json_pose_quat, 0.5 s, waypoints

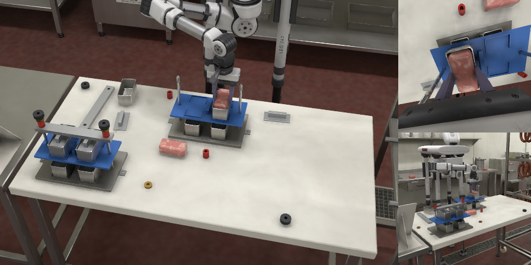R 568 -17 963, 0 -1 -100, 0 -100 1, 48. Base. Camera 1966 222 2140, -70 -17 -69, -22 98 -1
{"arm": {"position": [0.568, -0.017, 0.963], "rotation": [0.003, 1.000, -0.001, 0.000], "gripper": 0.048}, "base": [0.000, 0.000, 0.000]}

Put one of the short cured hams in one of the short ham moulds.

{"arm": {"position": [0.568, -0.017, 0.960], "rotation": [-0.004, 1.000, 0.003, 0.000], "gripper": 0.059}}
